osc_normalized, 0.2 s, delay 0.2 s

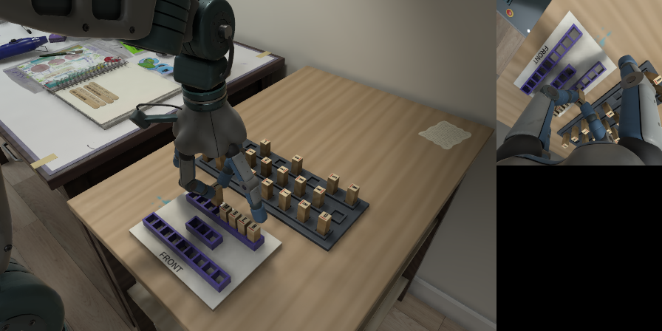R 506 -57 92, 0 0 -100, 100 0 0, 11, tips 0 -15 156, 97 0 156, 0 15 156, -98 0 156. Base. Camera 236 -398 499, 54 53 -65, 68 -73 -3

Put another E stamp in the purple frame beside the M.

[0.000, 0.000, 0.000, 0.000, 0.000, 0.000, 1.00, 0.000, 0.000, 0.000, 0.000, 0.000, 0.000, 0.000, 0.000, 0.000, 0.000, 0.000, 0.000, 0.000, 0.000, 0.000]
